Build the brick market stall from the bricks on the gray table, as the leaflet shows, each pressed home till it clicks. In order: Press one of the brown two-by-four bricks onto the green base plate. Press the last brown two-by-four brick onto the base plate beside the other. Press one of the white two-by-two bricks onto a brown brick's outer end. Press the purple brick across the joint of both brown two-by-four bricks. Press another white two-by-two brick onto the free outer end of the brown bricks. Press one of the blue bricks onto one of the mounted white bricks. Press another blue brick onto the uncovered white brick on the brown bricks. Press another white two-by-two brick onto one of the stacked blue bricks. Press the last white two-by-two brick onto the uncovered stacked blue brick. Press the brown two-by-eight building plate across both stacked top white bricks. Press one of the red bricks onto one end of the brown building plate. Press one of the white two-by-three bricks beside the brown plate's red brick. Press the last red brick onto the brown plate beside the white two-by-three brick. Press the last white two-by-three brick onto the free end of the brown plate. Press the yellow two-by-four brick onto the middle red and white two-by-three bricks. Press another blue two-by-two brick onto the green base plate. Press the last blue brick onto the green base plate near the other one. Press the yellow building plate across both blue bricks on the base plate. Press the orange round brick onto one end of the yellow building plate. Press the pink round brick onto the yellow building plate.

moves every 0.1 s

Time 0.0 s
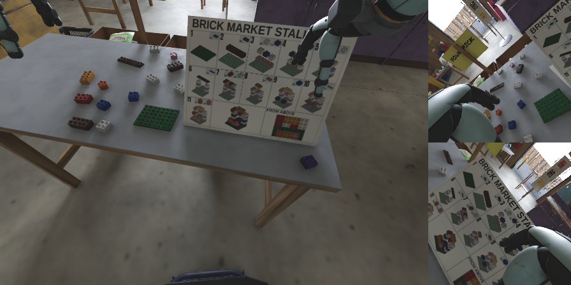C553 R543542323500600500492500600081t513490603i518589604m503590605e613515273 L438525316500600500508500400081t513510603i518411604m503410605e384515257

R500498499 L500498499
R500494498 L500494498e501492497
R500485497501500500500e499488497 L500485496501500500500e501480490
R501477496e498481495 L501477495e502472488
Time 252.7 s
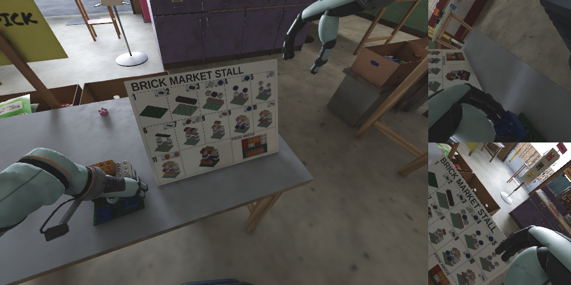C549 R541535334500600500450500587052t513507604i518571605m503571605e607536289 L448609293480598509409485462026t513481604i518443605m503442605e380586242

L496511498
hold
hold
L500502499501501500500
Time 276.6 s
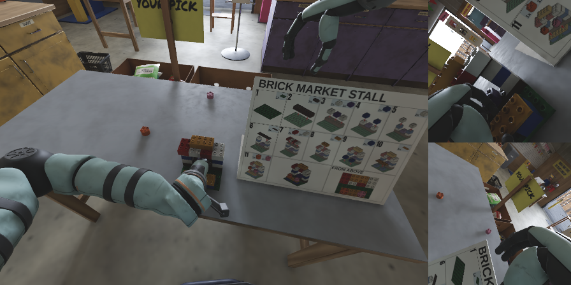C549 R541535334500600500450500587052t513507604i518571605m503571605e606536289 L491613312493598519488518402020t514483591i514439592m505462554e417568288

Li499498500m500500502
Lm500501504
L499498499502500499500m500501506
L498499499507499499500t499500500m500500505
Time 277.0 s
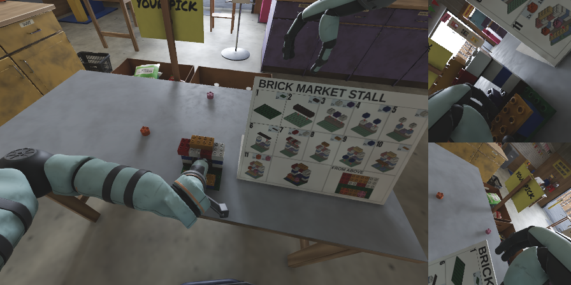C549 R541535334500600500450500587052t513507604i518571605m503571605e606536289 L491613312493598520488519403021t514484591i514437592m505463558e417569288

L497499498512499498500m500500504
L498497496514500497500e497508496
L497495493511501496500e495504497
L497495490503502496500m500500501
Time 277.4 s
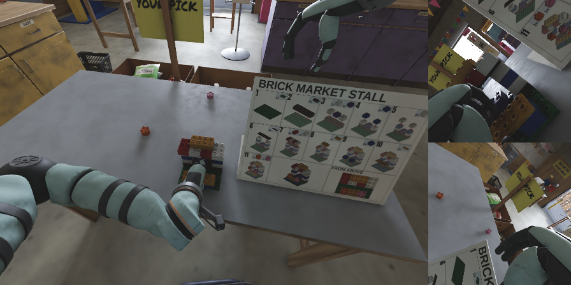C549 R541535334500600500450500587052t513507604i518571605m503571605e606536289 L490612311498593537489537408022t513484591i513437592m505463562e416572287

L496497489496502496500
L497499490493501497500
L498504493494501498500
L499511496496500499500
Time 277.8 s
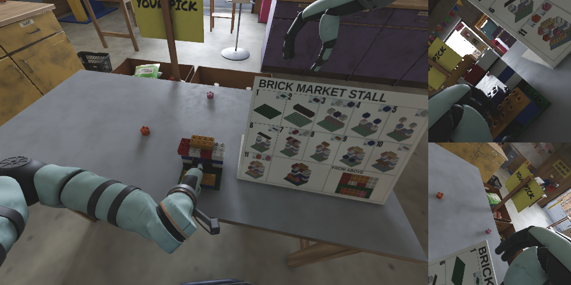C549 R541535334500600500450500587052t513507604i518571605m503571605e606536289 L490614308503596529489529405022t513484591i514437591m505463562e413571285

L500513498
L500514499
L500515499e500501500
Le500499501
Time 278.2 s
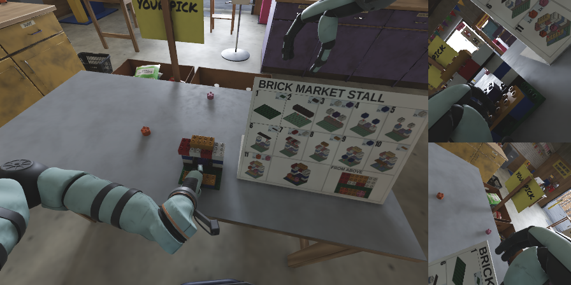C549 R541535335500600500450500587052t513507604i518571605m503571605e606536290 L490616309503595531489531405023t513484591i514434588m505463562e413573286

L500510499i500503505
Li500504506
hold
L500505499i500505507
